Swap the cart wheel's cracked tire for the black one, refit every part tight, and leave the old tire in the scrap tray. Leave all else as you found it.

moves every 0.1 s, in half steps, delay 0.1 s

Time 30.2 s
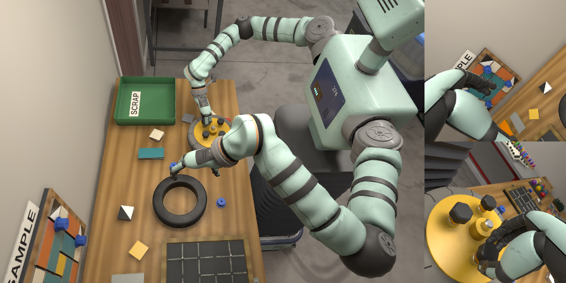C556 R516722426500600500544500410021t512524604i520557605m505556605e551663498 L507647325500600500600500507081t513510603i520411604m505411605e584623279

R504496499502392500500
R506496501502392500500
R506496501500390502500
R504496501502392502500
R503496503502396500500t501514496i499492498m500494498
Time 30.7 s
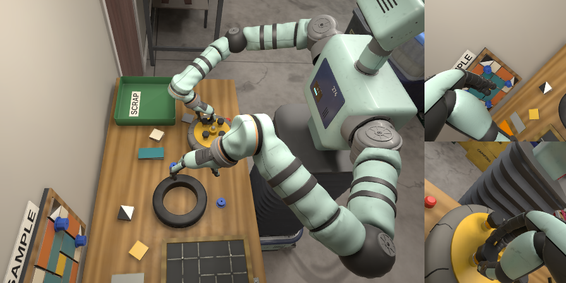C556 R516722425501600499600499494021t512522604i520556605m505555605e541661475 L507647325500600500600499507081t513510603i520411604m505411605e584623279

R503496503502430500500t500506499i500497499m500498499
Rt499500500i500501500m500501500
Rt499499500m500501500
Rt500498500i500501500m500502500
R503498503500500500500t500498500i500502500m500502500
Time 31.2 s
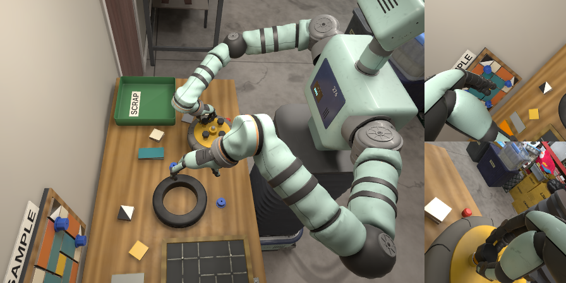C556 R516722425500600500590500544024t513521604i520558605m505557605e540660467 L507647325500600500600500507081t513510603i520411604m505411605e584623279

Rt500497500i500503500m500503500
hold
Rm500502500
R502498502500518500500i500501500m500502500
R502498502500560502500
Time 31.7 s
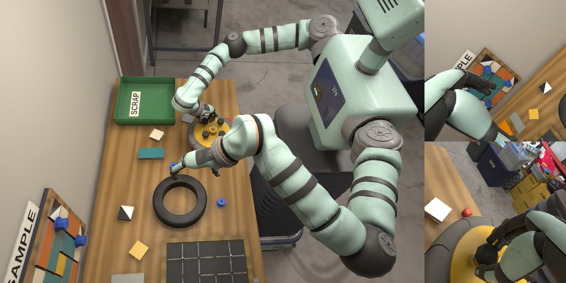C556 R517722425500600501590499544030t512517604i520561605m505560605e540660466 L507647325500600500600500507081t513510603i520411604m505411605e584623279

R502498502500594502500m501501500
R501498506500608500500
R501496506500610500500
R503496505498610500500e528510588
R503498503498610500500
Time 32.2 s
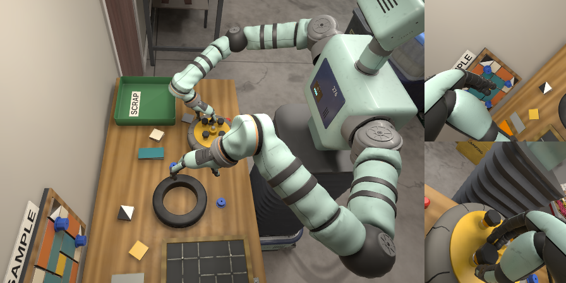C556 R516722425500600501593500464032t512517604i520561605m506561605e543662480 L507647325500600500600500507081t513510603i520411604m505411605e584623279

R502498502498610502500
R501496504500610502500
R501498504500610500500
R502498502498608502500
R503498503498604502500
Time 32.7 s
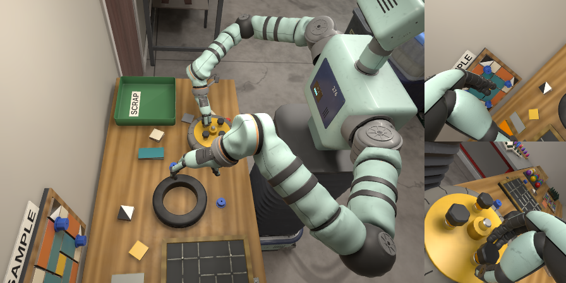C556 R516722426501600502515501401032t512517604i520561605m506561605e554663503 L507647325500600500600500507081t513510603i520411604m505411605e584623279

R506496499498600500500e523500527
R507498497500602500500e528542512
R504498499500608502500
R500494500499610504500
R500494500499610504500
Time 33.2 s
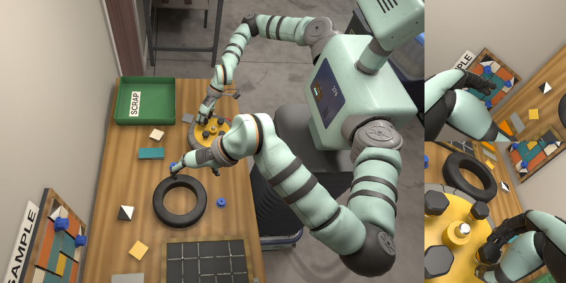C556 R517723426502600501425502434032t512517604i520562605m506562605e561668509 L507647325500600500600500507081t513510603i520411604m505411605e584623279

R502496500502610502500
R502498500502610502500t500503500i500496500m500497500
R502498498502610500500t500505500i500495500m500495500
R504498499504596501500i500495500m500495500
R504496499504554501500t500504500i500495500m500495500
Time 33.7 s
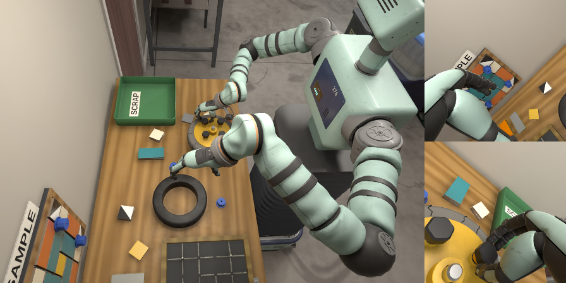C556 R517722426500600498406501533027t512519604i520559605m506559605e561687490 L507647325500600500600500507081t513510603i520411604m505411605e584623279

Rt501499500i500499500m500495500
R503500503502502500500t501503499i499497499m500498499
R503500503500490500500t502509498i499495498m499496498
R504498501500450500500t502514496i499493498m499495497
R503498503500410500500t501513497
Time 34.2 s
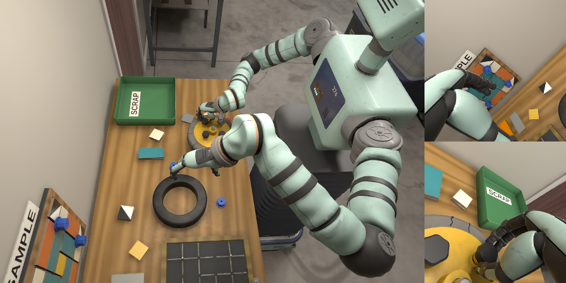C556 R517722426500600499415500552023t513521604i520557605m505556605e563692483 L507647325500600500600500507081t513510603i520411604m505411605e584623279

R503498503500392498500i499492498m500494498
R502496502500390498500
R502496502498390500500t500511497
R504498501498388500500
R504498501498390498500
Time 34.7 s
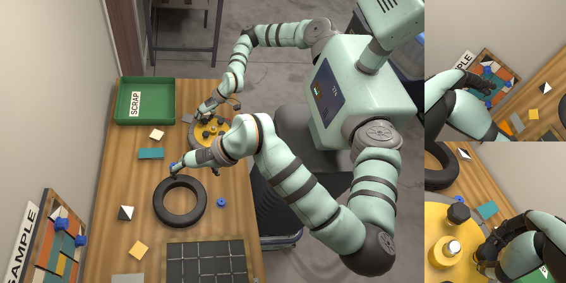C556 R516722426500600500408500460021t513523604i520557605m505556605e562674506 L507647325500600500600500507081t513510603i520411604m505411605e584623279

R504498501498394498500
R503498503498396500500
R502496502498398500500
R502496500498394500500
R502496500498390498500
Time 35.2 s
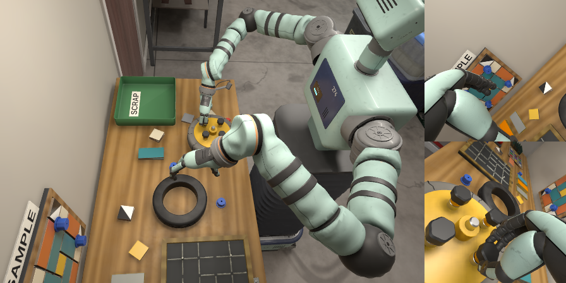C556 R516722426500600501485501401021t512523604i520557605m505556605e557660508 L507647325500600500600500507081t513510603i520411604m505411605e584623279

R502496500498390498500
R504496501500390500500
R504496501500392500500
R504496501500392500500
R506496501502390502500
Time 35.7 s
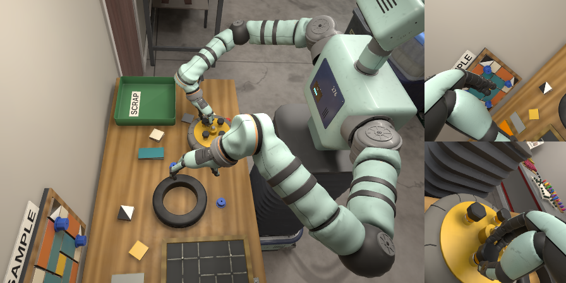C556 R516722425501600500578499438021t512523604i520557605m505556605e546662488 L507647325501600500600499507081t513510603i520411604m505411605e584623279

R506496501502392502500
R503496503502392500500
R503496503502396500500t500510498i499495499m500496499
R503496503502434500500t500504499i500498499m500499499
R503496503502478502500t500499500i500501500m500501500
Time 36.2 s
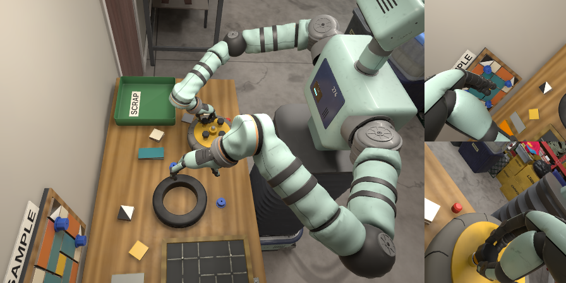C556 R516722425501600500594499535021t512522604i520556605m505555605e540660468 L507647325500600500600500507081t513510603i520411604m505411605e584623279

Ri500501500
R502496502500504500500t499498500i500502500m500502500
R502498502500540500500t499498500i500502500m500503500
R502498502500584500500t500498500i500503500m500503500
R501498504500606500500m500503500
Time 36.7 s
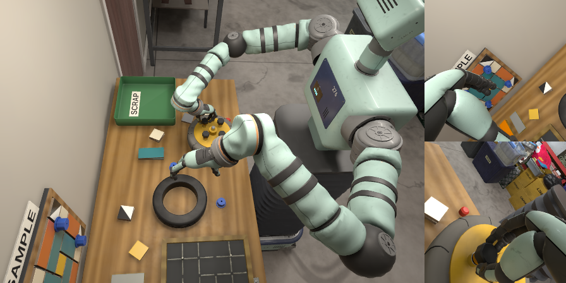C556 R517722425500600500595500532027t512519604i520559605m505558605e540660468 L507647325500600500600500507081t513510603i520411604m505411605e584623279

R501498506500610500500e517508573
R503498507500610500500i500501500m500502500
R503498505500610500500t500499500
R503498503500610502500
R502496502498610502500
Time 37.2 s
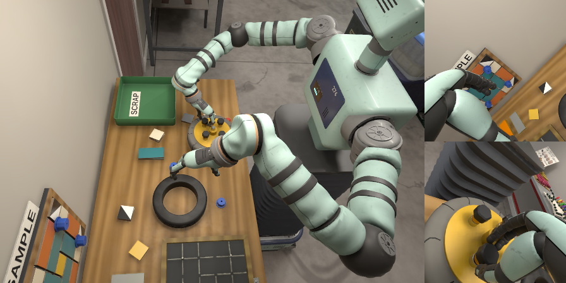C556 R516722425501600501576500436031t512518604i520561605m505561605e546662488 L507647325500600500600500507081t513510603i520411604m505411605e584623279

R502496502498610502500e542490579
R502498502500608502500
R503498503500606502500
R506498501498602502500
R506496499498600500500e530532521
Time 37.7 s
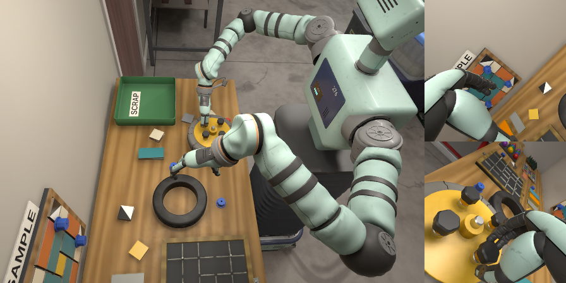C556 R516722426500600502483502401032t512517604i520561605m505562605e556658508 L507647325500600500600500507081t513510603i520411604m505411605e584623279

R506496499498604500500
R502496500500610502500
R500496500499610504500
R500496500499612504500
R502496498502612502500t500501500i500499500m501499500
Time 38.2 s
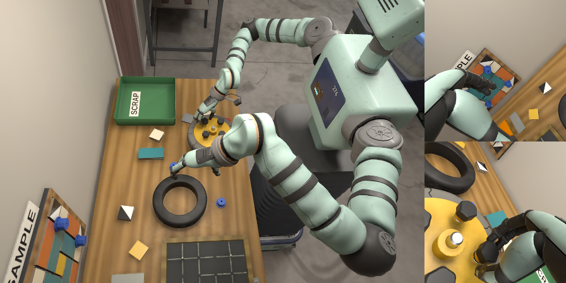C556 R517722426501600499408501461032t512517604i520561605m505562605e561671506 L507647325500600500600500507081t513510603i520411604m505411605e584623279

R504498499504610501500t500505500i500495500m501496500
R504498499504606501500
R504496499503572503500i500495500m500495500
R504498501502528500500t500499500i499500500m500495500
R503498503t501502500i499498500m500499500
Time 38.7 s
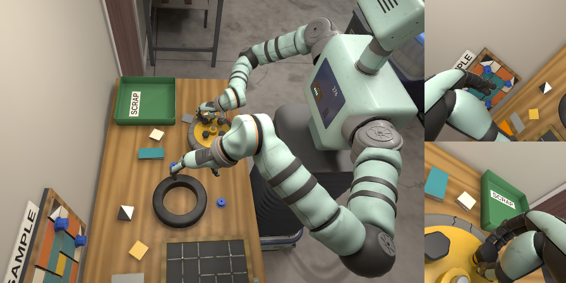C556 R517722426499600499414500552024t512521604i521558606m506558605e561690484 L507647325501600500600499507081t513510603i520411604m505411605e584623279

R503498503502500500500t501507499i499496499m499498499
Rt501509498i499494498m499497498
Rt501510498i499493498m500495498
R504498501500498500500
R503498503500466500500
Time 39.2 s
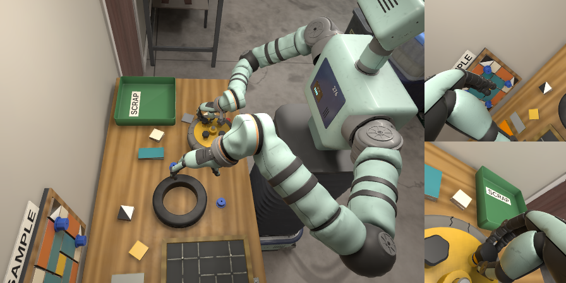C556 R517722426499600500416500554022t512522604i520557605m505556605e561691483 L507647325500600500600500507081t513510603i520411604m505411605e584623279

R503498503500422498500t501510498
R503498503498398498500t500511497i499492498m500495498
R503498503498390500500t500512497i499491498m500494498
R503498503498388500500
R504498501498388500500e503426560
